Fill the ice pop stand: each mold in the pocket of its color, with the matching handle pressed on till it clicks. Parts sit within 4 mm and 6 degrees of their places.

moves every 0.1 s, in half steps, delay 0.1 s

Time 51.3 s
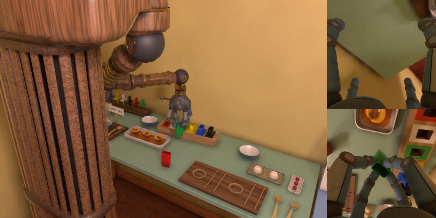C526 R528683596500600500587500550040t500470678i519500679m500530678r480500678e437607547 L364685672500600500586500449195t500610679i610500679m500390679r390500679e436619596

R517486551500466500500
R516490550501466502500
R515494548503466501500
R516498550502466499500e538496523
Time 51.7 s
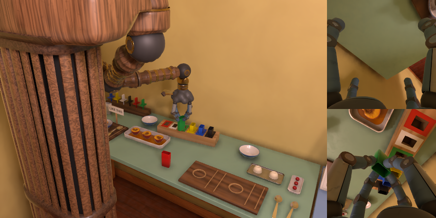C526 R532681608500600499570501571040t500470678i519500679m500530678r480500678e445607551 L364685672500600500586500449195t500610679i610500679m500390679r390500679e436619596

R515504546502468499500e538496523
R513508542503470501500e538498519
R513512536503474501500e538504513
R510514528502480499500e534514503
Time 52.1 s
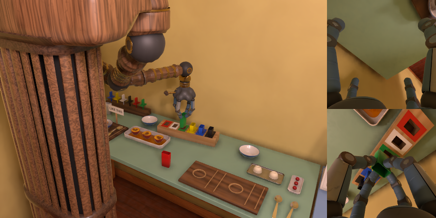C526 R535683619500600499551501586040t500470678i519500679m500530678r480500678e453607555 L364685672500600500586500449195t500610679i610500679m500390679r390500679e436619596

R507518517502488499500e525516498
R503518507502492499500
R501510502
hold
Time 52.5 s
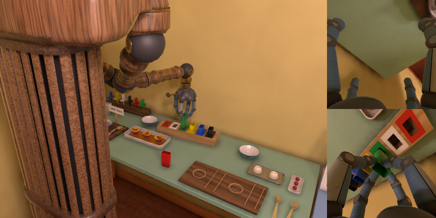C526 R536687622500600499542501591040t500470678i519500679m500530678r480500678e456610555 L364685672500600500586500449195t500610679i610500679m500390679r390500679e436619596

hold
hold
R501502497
R501504497
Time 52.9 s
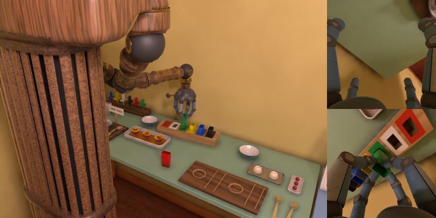C526 R536687623500600500542500591040t500470678i519500679m500530678r480500678e456610554 L364685672500600500586500449195t500610679i610500679m500390679r390500679e436619596

R500508496
R498510496
R498510496
R501508497
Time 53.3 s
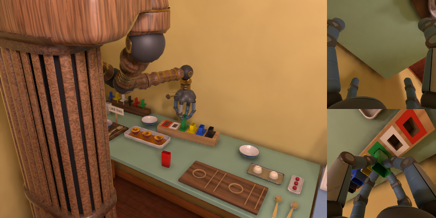C526 R536689623500600500542500591040t500470678i519500679m500530678r480500678e457611554 L364685672500600500586500449195t500610679i610500679m500390679r390500679e436619596

R501508497
R501510497
R501510497
R501508497
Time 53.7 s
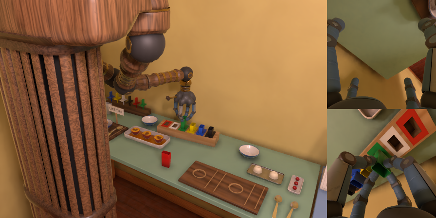C526 R536692623500600500542500591040t500470678i519500678m500530678r480500678e458612553 L364685672500600500586500449195t500610679i610500679m500390679r390500679e436619596

R500508496
R500510496
R499510498
R499510498
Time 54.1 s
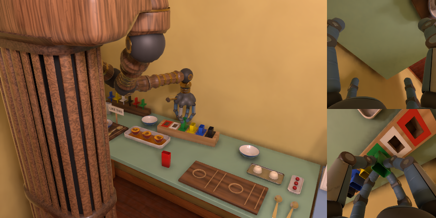C526 R536694622500600500542500591040t500470678i519500679m500530678r480500678e458613553 L364685672500600500586500449195t500610679i610500679m500390679r390500679e436619596

R501510497
R501508497
R500508496
R500510496t500512494i484500491m501483492
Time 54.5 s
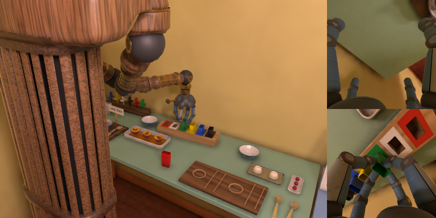C526 R536696623500600500542500591040t500470678i519500679m500530678r480500678e459614552 L364685672500600500586500449195t500610679i610500679m500390679r390500679e436619596

R501510497
R501508497
R501506497
hold
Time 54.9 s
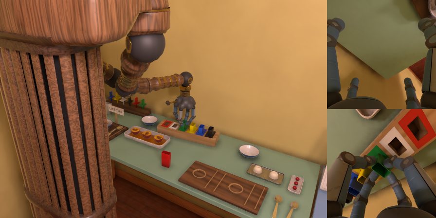C526 R536699622500600500542500591040t500470678i520500679m500530678r480500678e459614552 L364685672500600500586500449195t500610679i610500679m500390679r390500679e436619596

hold
Rt500503497i493500496m500493496r506500496
Rt500495499i503500500m500503500r497500500
Ri503500500
